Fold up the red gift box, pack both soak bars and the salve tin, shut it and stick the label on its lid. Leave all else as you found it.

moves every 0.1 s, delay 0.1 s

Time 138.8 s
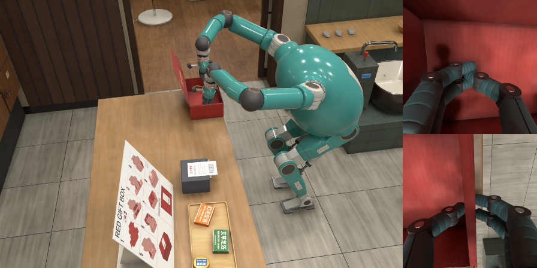C540 R490790694500600500488500599009t500487644i512513646m488513646e520733762 L488798650478597510491488599000t500500642i512501644m488503642e536735579

Rt500512495i500491497m500491497
hold
R499500501i500492497m500492497 L500508498
Rt500510496i500492497m500492497 L500507498
Ri500492497 L500506498
Rt500511495 L500505498t500492496
L500502498
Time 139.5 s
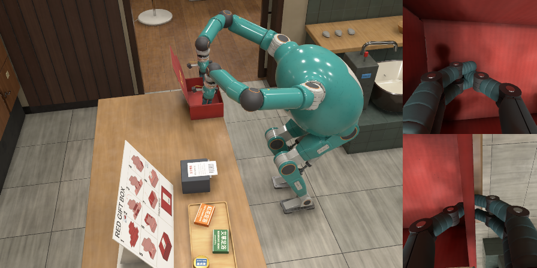C540 R490790694500600500488500599005t500489644i512510645m488510645e520733762 L488798650478597509491488599000t500500642i512501644m488503642e536735579

L500498498
L500487498
L500470499
L501457499t500495498i500503499m500501500e507479503
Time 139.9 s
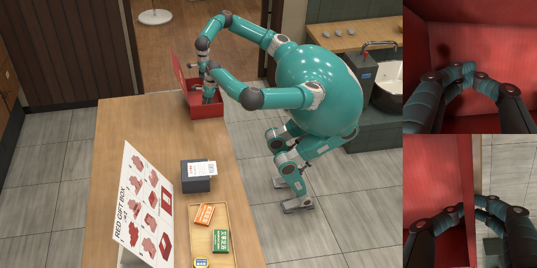C540 R490790694500600500488500599005t500489644i512510645m488511645e521733762 L488794649478597509491489599000t500500642i512501644m488502643e537734579

L501452499t500494497i500505498m500503499
L503460494500500501500t500495497i500503498m500501499
L505475486500500502500t500502500i500498500m500496501
L507487481500500503500t500511503i500490502m500488503
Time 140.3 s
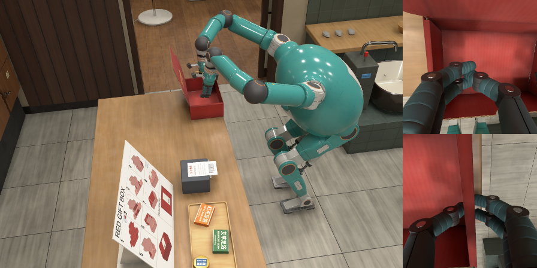C540 R490790694500600500488500599005t500489644i512510645m488511645e521733762 L489776648477597509491489599000t500500642i512500644m488502643e540726579

L508494480500500503500t500516503i500485502m500484503
L508498480500500503500t500515503i500487502
L508499480500500503500t500519503i500485502m500481504
L508499480500500504500t500509501i500493501m500490502
